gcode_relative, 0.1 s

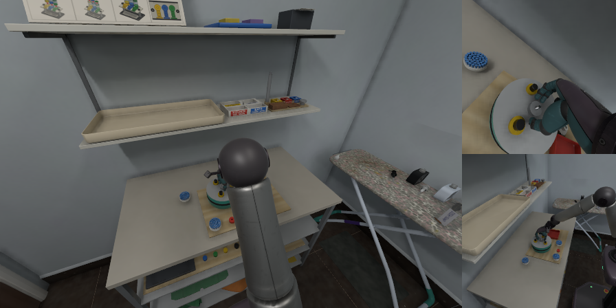R 632 -57 105, 0 0 -100, 100 -4 0, 41, tips 15 19 124, 24 75 125, 6 75 125, -10 40 66, -22 39 60. Base. Camera 26 123 740, 77 -29 -57, -35 -94 0

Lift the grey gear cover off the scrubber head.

G4 P0
